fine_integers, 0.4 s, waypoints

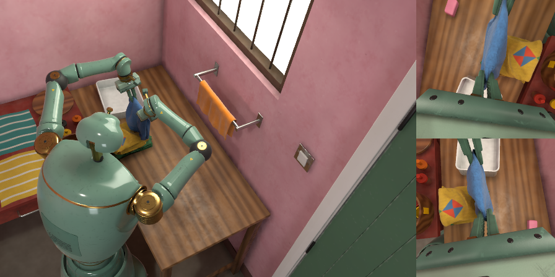R 538 92 240, 31 40 -86, 91 -38 14, 7. L 592 211 238, 2 -28 -96, -90 41 -14, 8. Base. Camera -495 -677 1672, 59 25 -77, 51 -85 12
53843,9200,23980,-23717,-16409,-7441,722,59208,21140,23825,16004,-25205,3765,814,0,0,0

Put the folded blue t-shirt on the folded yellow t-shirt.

44146,13391,14380,-23885,-16913,-8396,581,49646,25410,14140,16039,-25563,4978,504,-2,2,7
